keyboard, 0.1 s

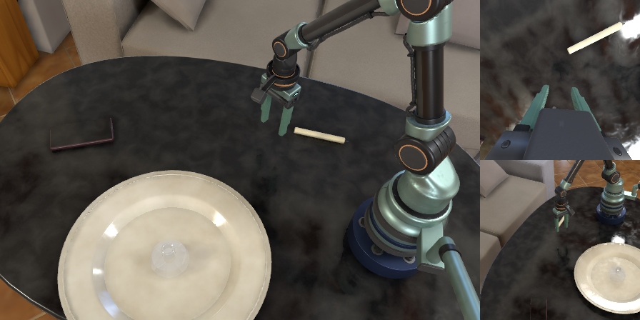R 120 767 677, 0 100 0, 71 1 -70, 46. Camera 850, 4 80 59, 100 -5 0

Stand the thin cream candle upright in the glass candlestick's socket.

> d21 f1 w7 e8
